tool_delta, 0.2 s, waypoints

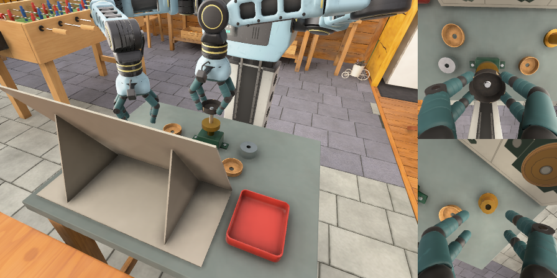R -189 375 560, 0 100 0, -97 0 -23, 56, tips 19 -36 132, 19 36 131, -19 36 131, -19 -36 131. L 18 323 549, 0 100 0, -93 0 36, 39, tips 19 27 130, 19 -28 131, -19 -28 131, -19 28 131. Base. Camera 458, 2 63 78, 100 -3 0

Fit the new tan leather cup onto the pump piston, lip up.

R498490501500500500501t500500500i500500500m500499500r500500500 L509490472500500500485t500487497i500521494m500521494r500479494
